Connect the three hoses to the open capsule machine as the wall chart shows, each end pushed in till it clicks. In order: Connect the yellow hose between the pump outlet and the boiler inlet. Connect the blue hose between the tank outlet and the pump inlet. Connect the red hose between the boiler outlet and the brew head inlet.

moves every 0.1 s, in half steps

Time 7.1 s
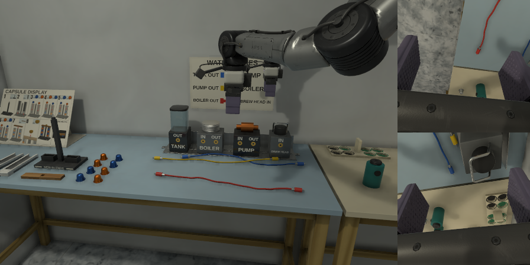C520 R574565550500600500516500599094e651496566 L525556455500600500516500599094e568506386

R500500500500500500476 L500500500500500500476
R503500494 L506502494
R509500484 L518504486
R520504465500498500500 L538508469500502500500
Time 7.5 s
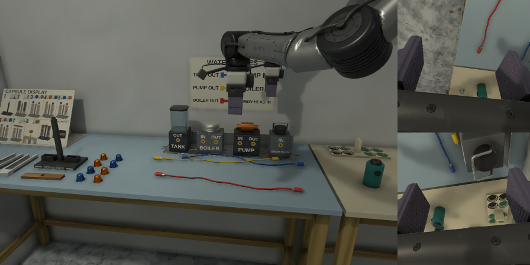C520 R576565548500600500516500599087e652496566 L527557454500600500516500599082e569507385

R531506447500496500500 L559510453500504500500
R540506434500496500500 L574514438500504500500
R543504427500496500500 L581516435500504500500
R541504428500496500500 L581516435499506498500
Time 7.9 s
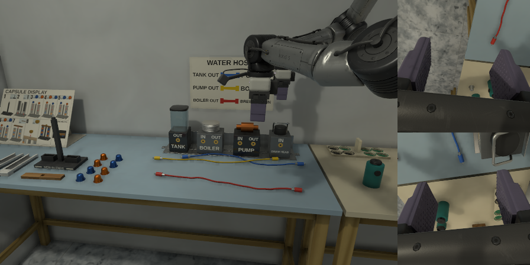C520 R584566534500600500513500599070e656498564 L542559441499600500520500598070e577514370

R540506427500496500500 L581516435499506498500
R543506427499496498500 L580516433500504500500
R543504427499496498500 L582516434500504500500e546506421
R542504426500496500500 L582516434499504498500
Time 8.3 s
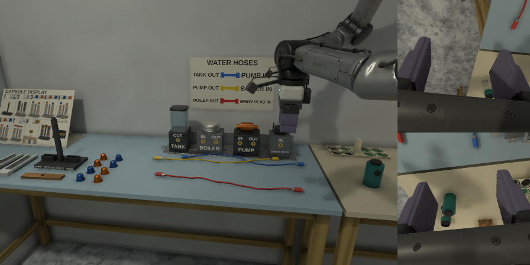C520 R592567519500600500510500599070e660502560 L559562427499600500523500597070e587517353

R540506427500496500500 L580516433499506498500
R542506426500494500500 L581516435
R543506427 L581516435500504500500
R543506427500496500500 L581516435500506500500
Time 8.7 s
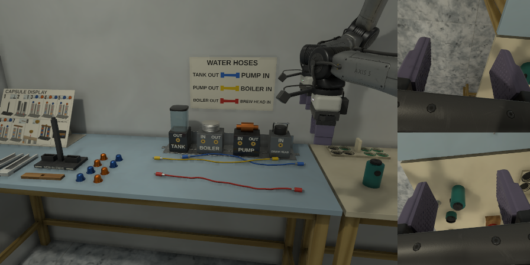C520 R601568504500600501507499600070e664507554 L576566413500600500526500596070e598515337

R543504427499496498500 L581516435500506500500
R541504428499496498500 L579516435500504500500
R539504432500496500500 L575514437500504500500e543470436
R532504445498496501500 L561512449
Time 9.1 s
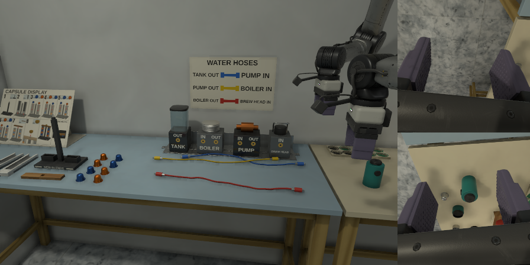C520 R610569489500600500504500600070e668512546 L592569400499600500530500595070e609510323

R522502461 L543508466499502498500
R510502481 L525506482499502498500
R504502491
hold
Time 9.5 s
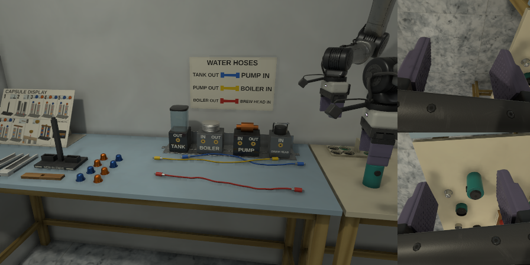C520 R612570485500600500504500600070e669514543 L596570397500600500531500595070e613508318

hold
hold
B501500498
B503500493
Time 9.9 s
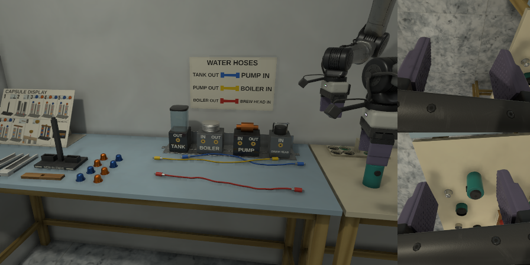C520 R612570485500600499504501600070e670514543 L596570397500600500531500595070e612508318

B507500486
B511500479
B515500471
B518501464
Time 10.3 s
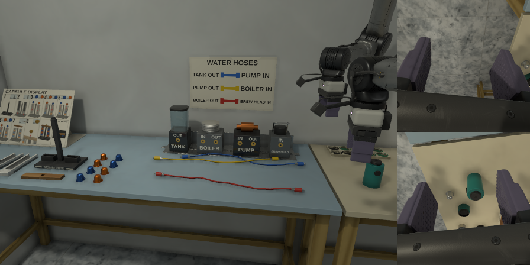C520 R611570489500600499511501599070e672514542 L589570402500600500537500593070e602508321

B522502458
B526502452
B530503446
B534505439
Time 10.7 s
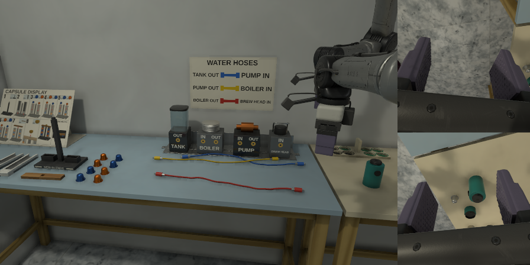C520 R608570495500600499525501597070e676514539 L574570412500600500550500586070e576508330

B538508435
B541510430
B545513426
B547517422
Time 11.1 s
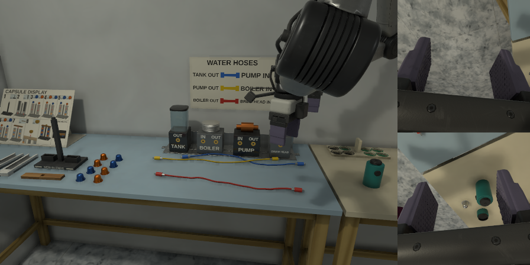C520 R603570502500600499544501590070e679514532 L552570428500600500567500574070e540508347

B549521419
B550524416
B550528414
B549532413
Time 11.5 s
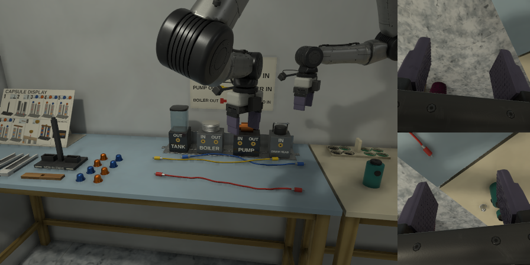C520 R595570507500600499565501576070e677514519 L528570447500600500583500556070e497508372

R501500498 B548536411
B547539411
B544542412
B540544413
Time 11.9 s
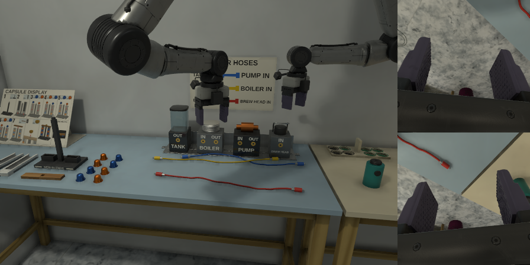C520 R587570509499600500582501557070e669514500 L506570468500600500595500533070e458508404

B536545415
B532545417
B527545420
B523544422
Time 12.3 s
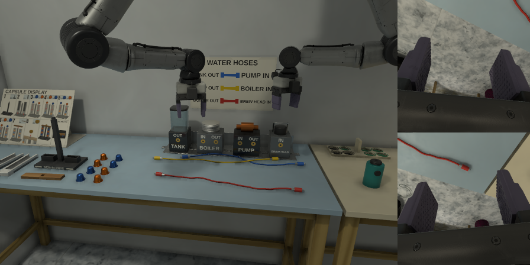C520 R578570506499600500593501536070e656514479 L491570486500600500600500509070e428508436

B520542426
B516539431
B512536436
B509532442
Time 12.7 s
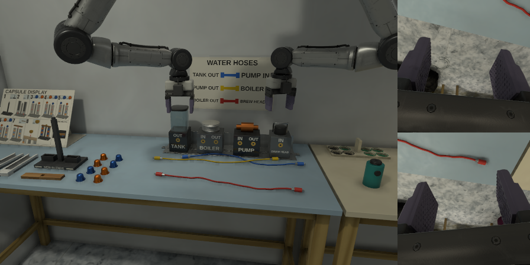C520 R572570502499600500599501517070e641514459 L482570498500600500599500490070e410508464

B507529448
B505526453
R500500500 B503522460
B502518466
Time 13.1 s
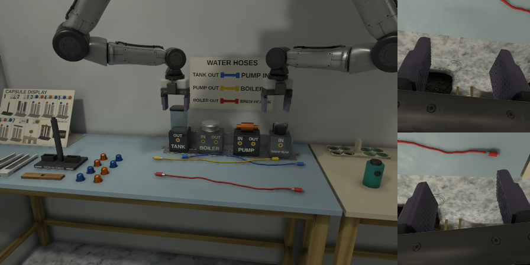C520 R567570498499600500600501504070e630514446 L478570506500600500597500477070e401508482

B501513473
B501510480
B500506488
hold
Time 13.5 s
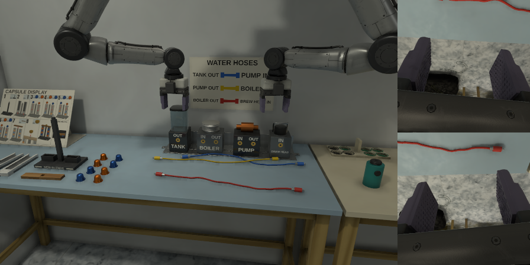C520 R566570496499600500600501499070e625514440 L477570509500600500596500472070e399508490

hold
hold
hold
hold
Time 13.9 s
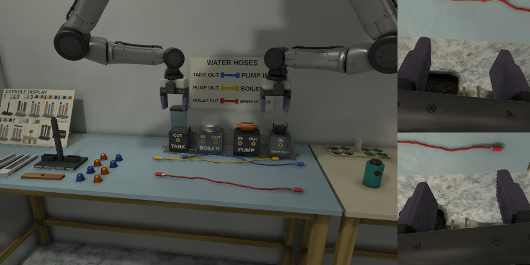C520 R566570496499600500600501499070e625514440 L477570508500600500596500472070e399508490

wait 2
R500508500e500508500 L500508500e500508500
R500524500e500524500 L500524500e500524500
R500540500e500540500 L500540500e500540500
R500552500e497546499 L500552500e502546499
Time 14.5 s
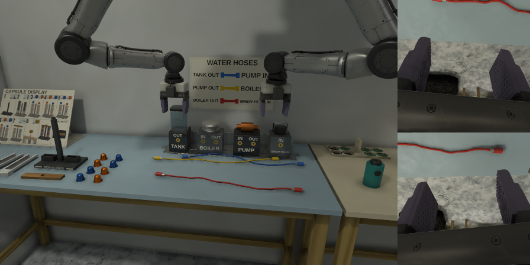C520 R566574496500600500600500499070e625518439 L477575509500600500596500472070e399512490

R500554500e497544499 L500554500e502546499
R500548500e500542500 L500548500e502544499
R500542500e500542500 L500542500e500542500
R500542500e500542500 L500542500e500542500
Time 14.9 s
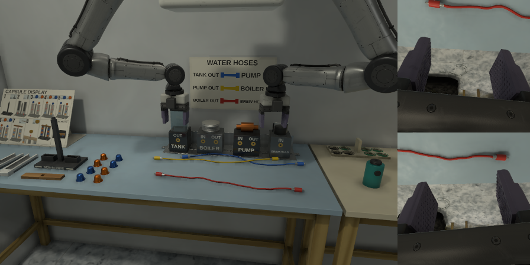C520 R566585496499600500600501499070e624528439 L477585509500600500596500472070e399521490

R499540498e500542500 L500540500e500542500
R500534500e503542501 L500534500e498542501
R500520500e503534501 L500522500e496532502
hold
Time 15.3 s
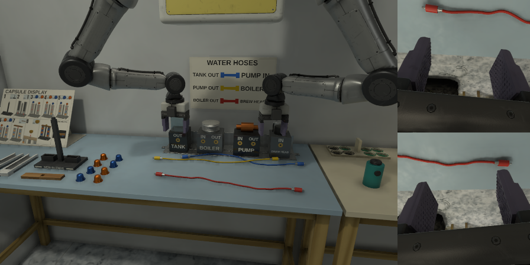C520 R566592496500600500600500499070e625536440 L477592508500600500596500472070e399530490

L500500500
hold
hold
R500502500
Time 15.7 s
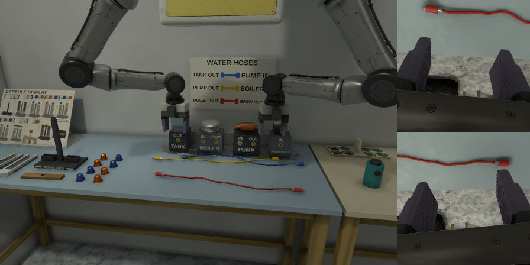C520 R566592496500600500600500499070e625536439 L477592508500600500596500472070e399530490

L499502503500498500484
L496506506500492500500
L495512512502482499500
L492518520504472500500
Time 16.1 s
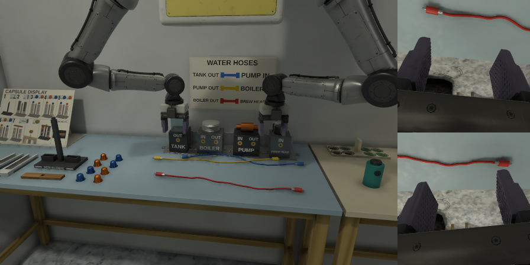C520 R566592496499600500600501499070e625536439 L476594510500600501598500481067e399530490

L490524525504466500500
L488526530504462500500
L486528531504460500500
L488526530506460499500
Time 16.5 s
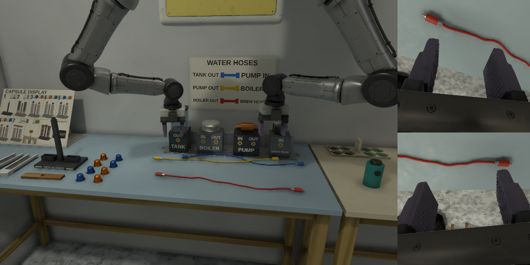C520 R566592496499600500600501499070e625536439 L474599516499600504600500508054e400532487

L487526529504462500500
L487526529504462500500
L486526531505460502500
L488526530505460502500
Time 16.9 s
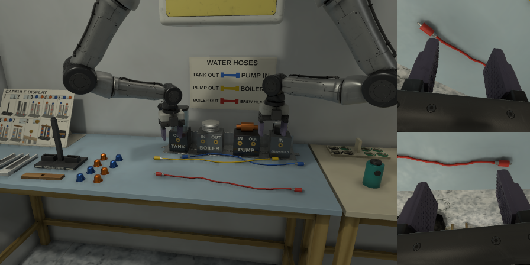C520 R566592496499600500600501499070e625536439 L471604523497600507593500536054e403534484

L487528529505460502500e517512494
L487526529505462502500
L487526529504462503500
L487526529504460503500
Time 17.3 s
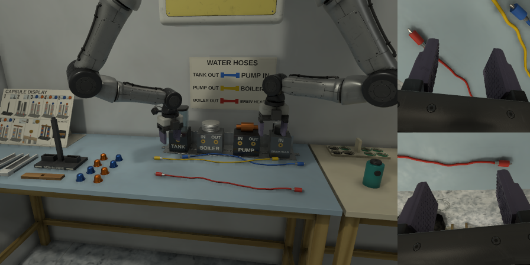C520 R566592496500600500600500499070e625536439 L468610529494599508580500561054e406537482

L487526529504460503500
L486526529504460504500
L487526529504462504500
L486526527502462504500
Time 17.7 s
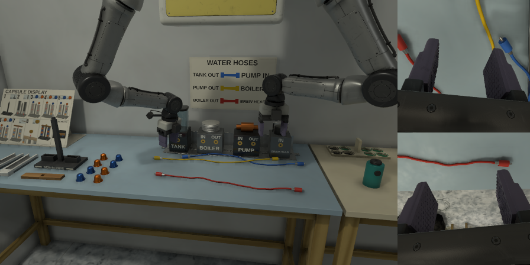C520 R566592496500600500600500499070e625536439 L466616535489599508559500581054e412540481

L486526527502460504500e527516505
L486526529503460505500e529516508
L487526529503462505500e530514507
L488524526502464504500
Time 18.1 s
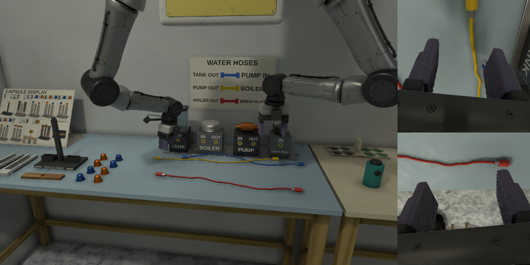C520 R566592496500600500600500499070e625536439 L463621540484599505534501594054e419544482

L491520522502470504500
L492514515502478504500
L495508509501486502500
L497504504
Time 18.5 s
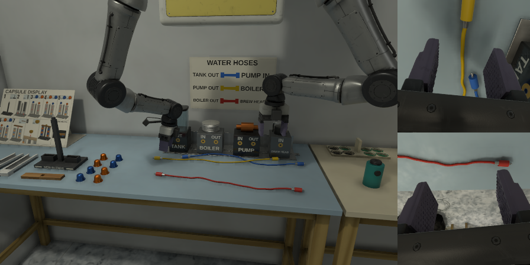C520 R566592496500600500600500499070e625536439 L461624543481598503520500598054e423546483

hold
hold
hold
L494508501500498500472
L487518502500496500500
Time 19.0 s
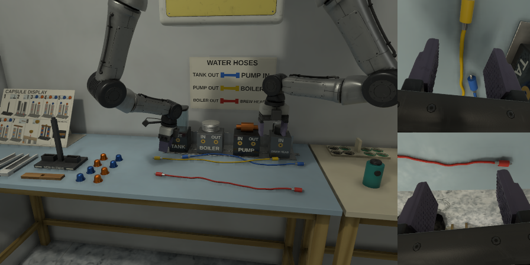C520 R566592496499600500600501499070e625536439 L461625544481598503519500598054e423546483

L479530502502494499500
L473538504502494499500
L475540503500494500500
L482536504500496500500
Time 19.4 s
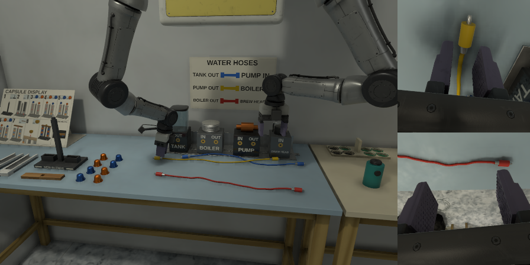C520 R566592496499600500600501499070e625536439 L456633544481598503515500599026e425546484

L492530502
L496526500
L500518500
L500512500
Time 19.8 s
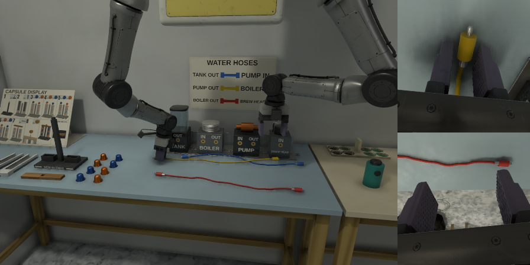C520 R566592496500600500600500499070e625536439 L455638544481598503514500599026e427547485

hold
hold
L500502500500500500474
hold
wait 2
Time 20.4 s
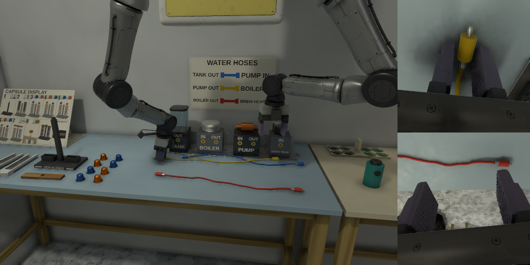C520 R566592496499600500600501499070e625536439 L455638544482598503514500599018e428547485

hold
hold
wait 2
R496504504500506500484 L496498500
R492508511502512499500 L491494500
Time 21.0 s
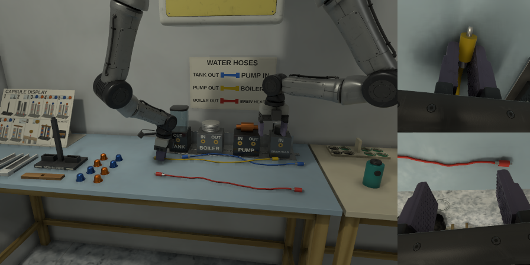C520 R566592496500600500600500498070e624536439 L455638545482598503514500599015e427547485

R483516520502520499500 L483486502
R478520527504528500500 L479482502e473490500
R471524532504534500500 L473480504
R469526533504536500500 L470480506
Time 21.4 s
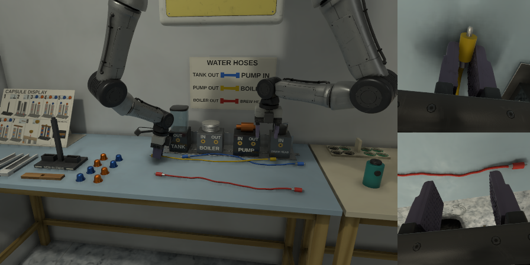C520 R561596501500600502598500479054e616541440 L451634545481598503514500599015e423545485

R470528535505538497500 L467480505
R472526534505538497500 L462482505
R471526532505538497500 L462484505
R472526534504538498500 L461488506
